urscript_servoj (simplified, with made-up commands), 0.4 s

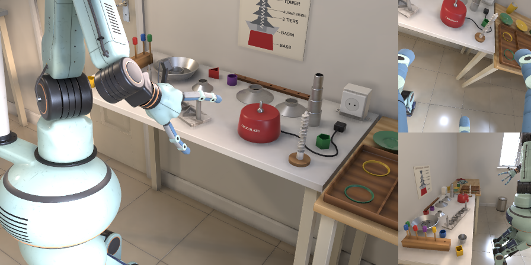R joints 114 4 134 60 75 -39, 52 -337 285, 75 -17 -64, -28 -96 -8, 142, tips 0 -82 147, 71 41 147, -71 41 147. Torso joints 264. Base. Camera -759 -863 828, 73 45 -52, 53 -85 0
servoj([1.9820, 0.0649, 2.3414, 1.0436, 1.3043, -0.6834])
rq_move(0)
set_thumb([0.000, -0.082, 0.147])
set_index([0.071, 0.041, 0.147])
set_middle([-0.071, 0.041, 0.147])
set_torso([0.264])
set_base([0.000, 0.000, 0.0000])

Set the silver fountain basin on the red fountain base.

servoj([1.9864, 0.0660, 2.3403, 1.0413, 1.3074, -0.6849])
set_base([0.110, -0.024, -0.0441])
